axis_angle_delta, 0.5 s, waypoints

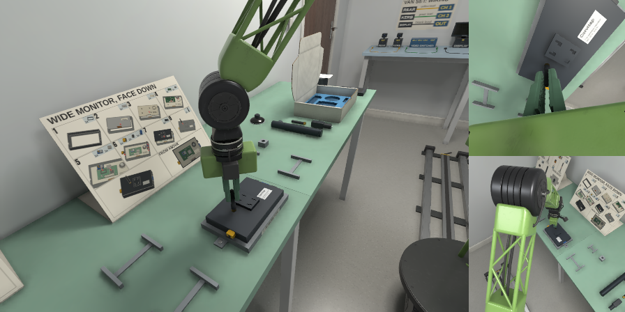R 880 168 868, 1 0 -100, -98 -21 -1, 9. Base. Camera 810 582 1246, 11 -84 -52, -99 -9 -8

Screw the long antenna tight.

position: 0.0 0.0 0.0; rotation: 0.00 0.01 -1.00 46.7; gripper: 0.6
base: 0.0 0.0 0.0
